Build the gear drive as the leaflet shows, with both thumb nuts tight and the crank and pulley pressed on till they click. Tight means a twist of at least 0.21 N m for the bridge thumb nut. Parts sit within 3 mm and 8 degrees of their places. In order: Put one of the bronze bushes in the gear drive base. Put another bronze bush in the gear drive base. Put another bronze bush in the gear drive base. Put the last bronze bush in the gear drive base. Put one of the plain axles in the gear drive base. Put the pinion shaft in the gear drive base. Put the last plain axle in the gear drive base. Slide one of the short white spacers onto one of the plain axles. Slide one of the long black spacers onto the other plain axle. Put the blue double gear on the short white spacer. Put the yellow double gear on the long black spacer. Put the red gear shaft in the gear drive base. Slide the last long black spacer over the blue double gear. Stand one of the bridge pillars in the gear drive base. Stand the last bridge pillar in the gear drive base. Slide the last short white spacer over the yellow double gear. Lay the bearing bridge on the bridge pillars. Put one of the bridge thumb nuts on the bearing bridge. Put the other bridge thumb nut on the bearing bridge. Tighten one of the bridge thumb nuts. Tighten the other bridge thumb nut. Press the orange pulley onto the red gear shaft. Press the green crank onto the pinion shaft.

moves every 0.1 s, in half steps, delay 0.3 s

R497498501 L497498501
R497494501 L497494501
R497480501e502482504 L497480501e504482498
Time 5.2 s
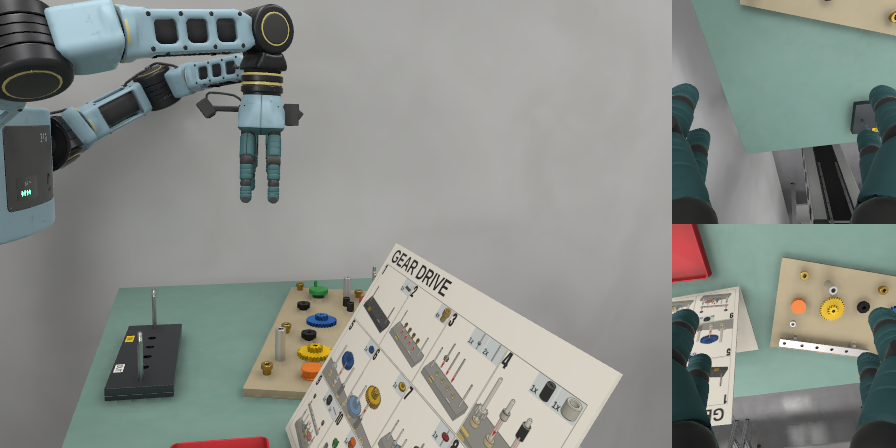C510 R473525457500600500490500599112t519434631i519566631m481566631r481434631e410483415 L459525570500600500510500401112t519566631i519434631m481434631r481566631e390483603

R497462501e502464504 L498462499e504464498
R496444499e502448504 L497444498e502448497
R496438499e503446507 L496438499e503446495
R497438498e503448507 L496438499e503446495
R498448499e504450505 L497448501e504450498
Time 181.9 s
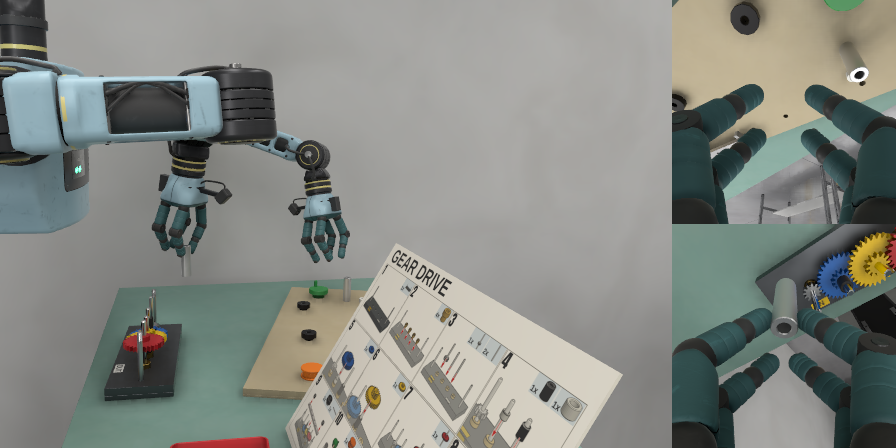C510 R429558506484599505467500406014t519485632i519516631m481511630r481489630e468496433 L499572556519597482561503579027t519522631i519478631m481479631r481521631e415498577

hold
hold
hold
hold
hold
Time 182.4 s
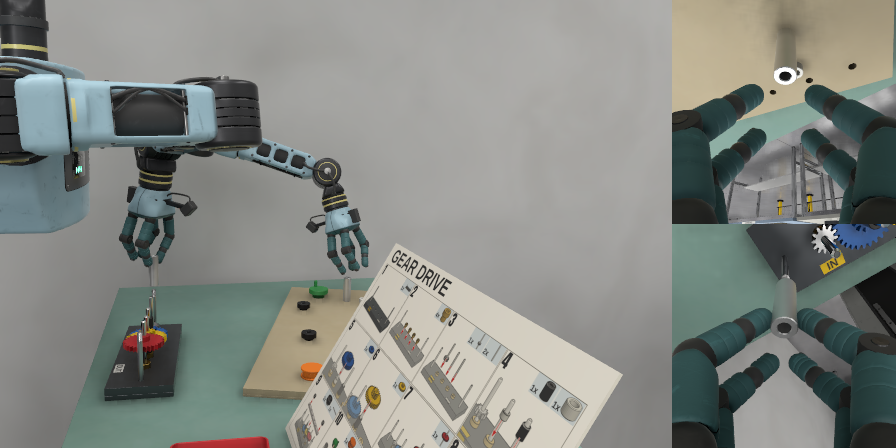C510 R412565512484599505467500406014t519485632i519516631m481511630r481489630e462499446 L513581568532593480549501587027t519522631i519478631m481479631r481521631e422508571

hold
R501500496 L499496494
hold
R499500494 L499496494
hold
hold
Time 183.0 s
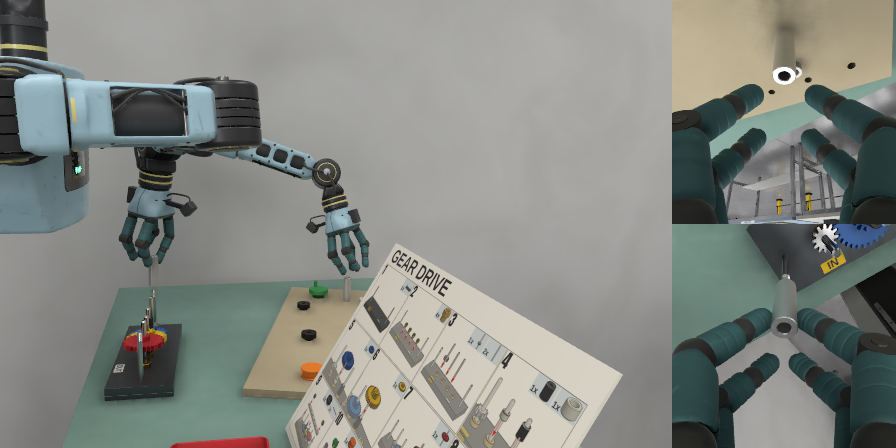C510 R412565512484598505467500406014t519485632i519516631m481511630r481489630e462500446 L514581568532593481549501587027t519522631i519478631m481479631r481521631e422508571

hold
R498504496503500499500
R497508498506500499500
R497512498506500499500
R498512496
R499512497
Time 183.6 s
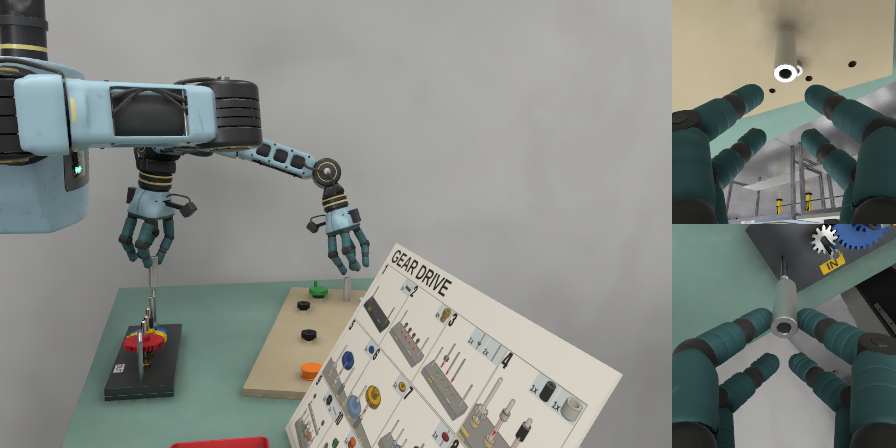C510 R412566512484598506467500406014t519485632i519516631m481511630r481489630e462500445 L514581567532593481549501587027t519522631i519478631m481479631r481521631e422508571

R499512497
hold
hold
hold
hold
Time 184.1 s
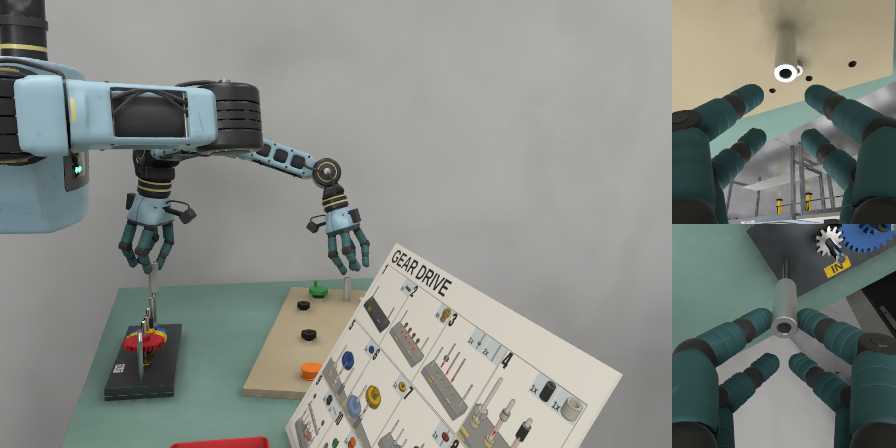C510 R412569512484598508467502406014t519485632i519516631m481511630r481489630e462501445 L514581567532593481549501587027t519522631i519478631m481479631r481521631e422508571

R499516497 L499508497
R499534497 L499520497
R498546499 L499536497
R498548499 L498540499t500495500i500505500m500505500r500495500
R497548498 L497534498
R498550496 L497520498t500495500i500505500m500505500r500495500
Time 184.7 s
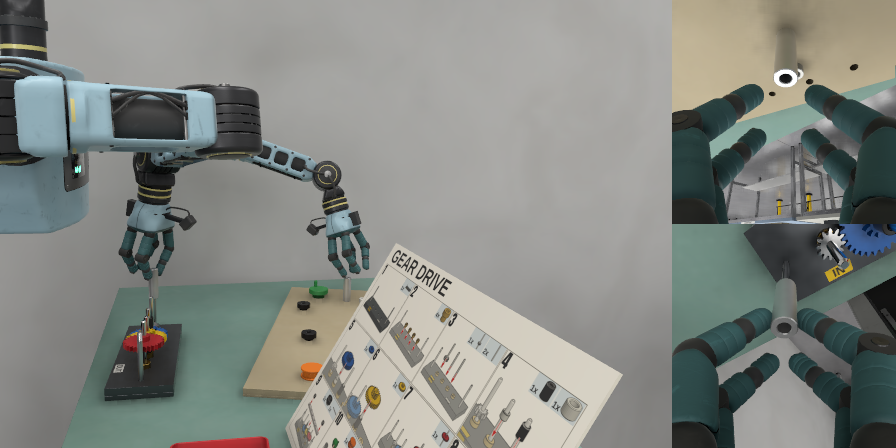C510 R412573512484598508467502406014t519485632i519516631m481511630r481489630e462502445 L514583567532593481549501587027t519522631i519478631m481479631r481521631e423509570

R498548496 Lt500499500i500502500r500499500
R498546496 Lt500496499i500507498m500507498r500493498
R499534497 Lt500499500i500501500m500501500r500499500
R499522497i500499500 Lt500496499i500506498m500506498r500494498
Rt500501500 Lt500492497i500511496m500510496r500490496
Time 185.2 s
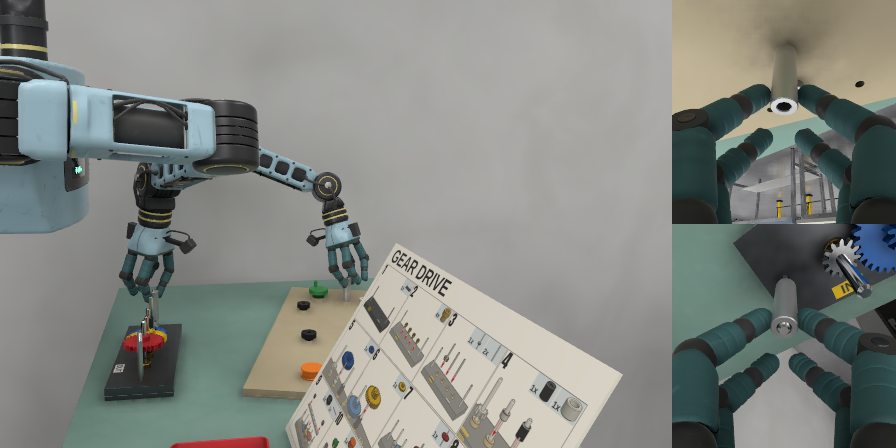C510 R412583512484598508467502406014t519485632i519516631m481511630r481489630e461507446 L514589567532593481549501587016t519516631i519484631m481484631r481516631e424512568

Rt500499500i500501500m500501500r500499500 Lt500490496i500516493m500514494r500486494
Rt500496500i500503500m500504500r500496500 L498498496
Rt500494500i500505500m500506500r500494500 Lt500490496r500493497
Rt500495500i500505500m500507501r500493501 Li500515494
Ri500502500m500506501
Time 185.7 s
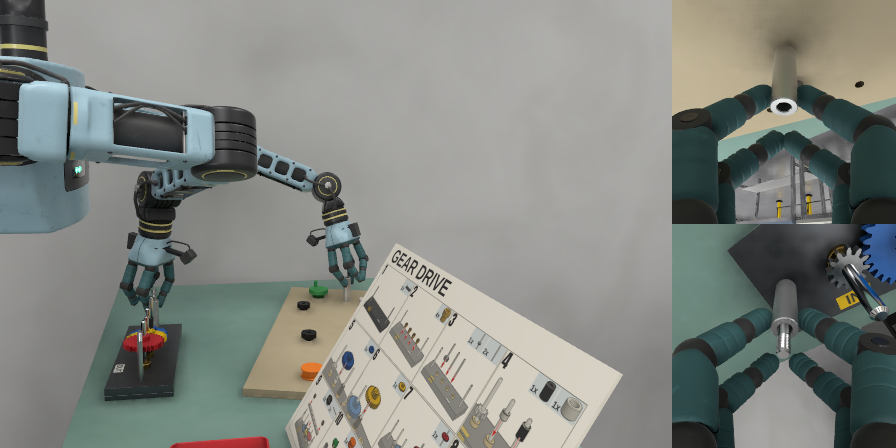C510 R412587512484598508467502406015t519485632i519516631m481511630r481488630e461509447 L514589567532593481549501587012t519514630i519486630m481494628r481507628e424512568

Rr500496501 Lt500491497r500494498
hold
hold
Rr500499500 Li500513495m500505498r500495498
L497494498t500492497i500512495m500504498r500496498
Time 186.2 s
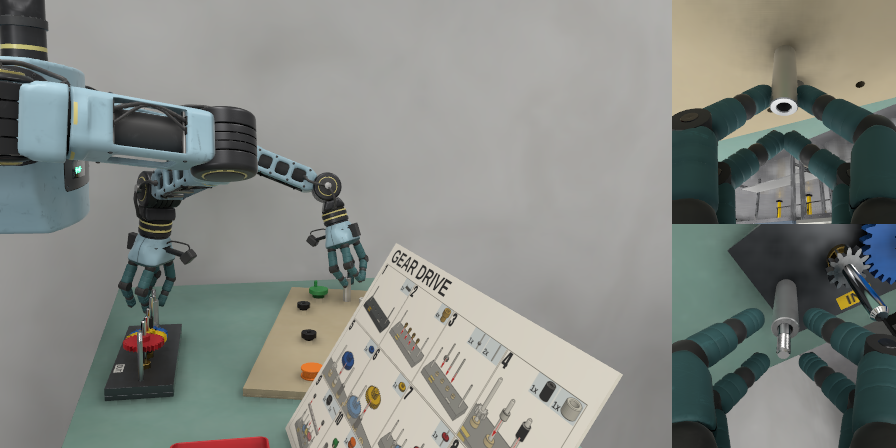C510 R412587512484598508467502406026t519479632i519521631m481519631r481481631e461509447 L514589567532593481549501587011t519514630i519486630m481494628r481506628e424512568

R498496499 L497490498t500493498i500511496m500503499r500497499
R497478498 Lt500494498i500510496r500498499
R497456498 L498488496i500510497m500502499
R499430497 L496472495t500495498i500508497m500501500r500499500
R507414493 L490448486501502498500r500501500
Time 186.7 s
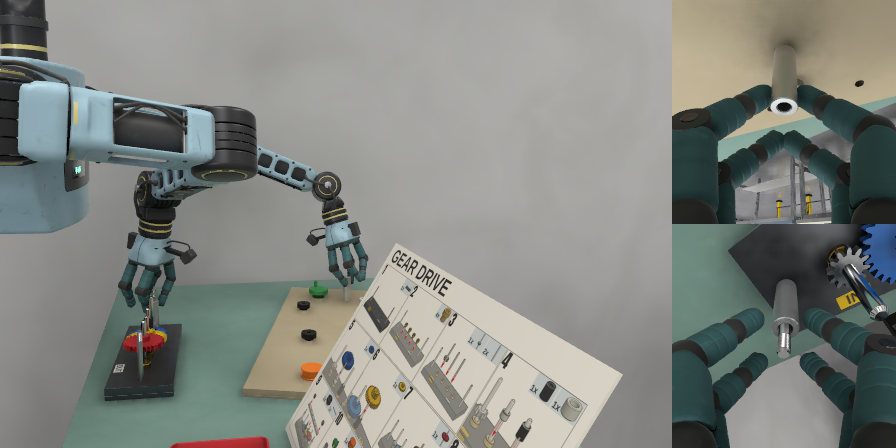C510 R412587512484598508467502406026t519479632i519521631m481520631r481479631e461509447 L514588567532593481549501587012t519514630i519486630m481494628r481506628e424512569

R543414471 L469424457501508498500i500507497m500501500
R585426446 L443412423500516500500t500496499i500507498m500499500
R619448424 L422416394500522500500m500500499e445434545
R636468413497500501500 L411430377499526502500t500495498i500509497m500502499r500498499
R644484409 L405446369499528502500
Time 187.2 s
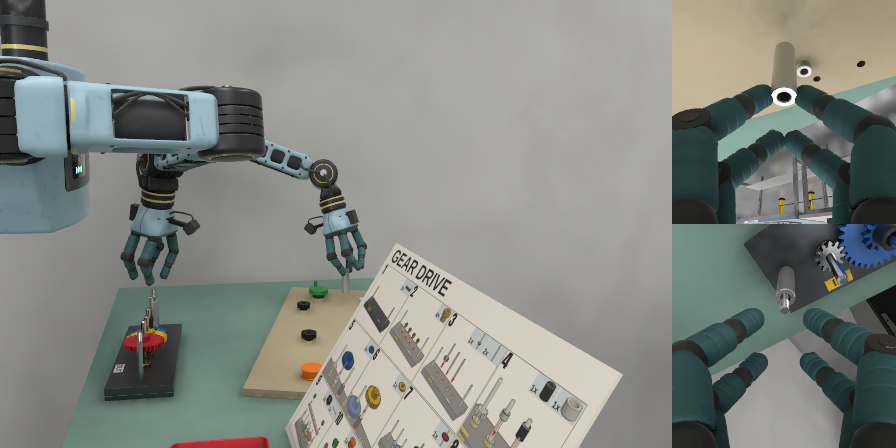C510 R416572510484598508467503406026t519479632i519521631m481520631r481479631e463502443 L511579564533592481551500586012t519514630i519486631m481493629r481508629e421507572

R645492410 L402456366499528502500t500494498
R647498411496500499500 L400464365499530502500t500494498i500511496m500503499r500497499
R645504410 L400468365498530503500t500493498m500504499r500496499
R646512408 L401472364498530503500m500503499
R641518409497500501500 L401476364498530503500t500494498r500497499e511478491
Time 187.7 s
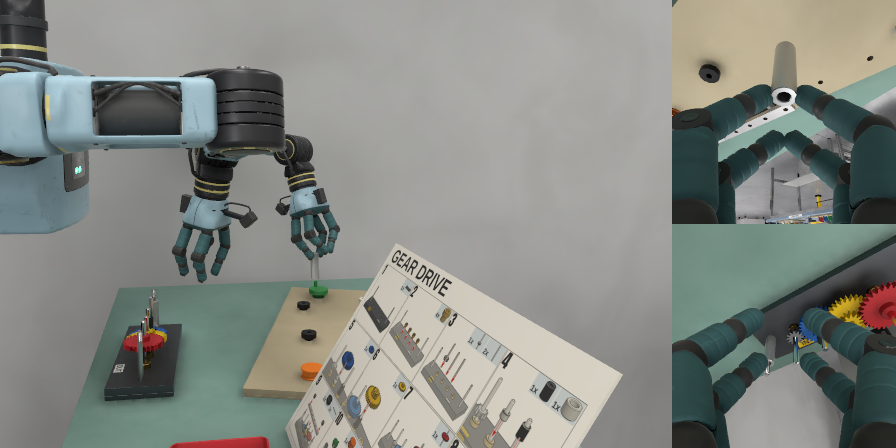C510 R445566492484598508467502406026t519479632i519521631m481520631r481479631e473499417 L492566538530592476566499575012t519514630i519486631m481493628r481508628e409495581

R620528422 L400480362499530502500t500495499i500509497m500501500r500499500
R592536439 L400482362499530502500t500497499i500506498m500499501r500501501
R553530464 L400484362499530502500t500497499i500505498m500497501r500503501
L399486364499530502500t500498499i500504499m500497501r500503501
R506504494 L399490364499530502500i500503499m500496501r500503501e565478443
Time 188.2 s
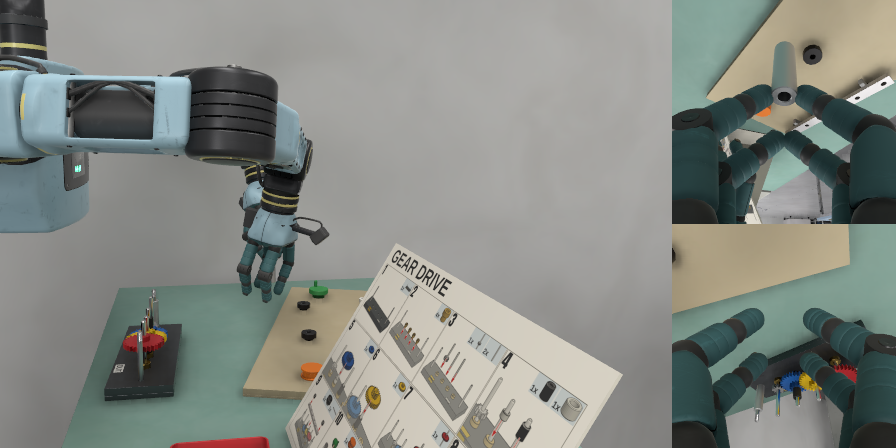C510 R474569474483598507467501406026t519479632i519521631m481520631r481479631e472500397 L471560509523593470580499560012t519514631i519486631m481493629r481507629e408490581

R499500497498500499500 L398492361499530502500t500498500r500503501e575476425
R498500499 L398496361499530502500e579478411
L398498361499530502500t500496499i500506498m500501499r500499499e580484395
L400506362497528501500t500497499i500505499m500501500e578494381
L404514367497528501500i500504499r500500499e572506372
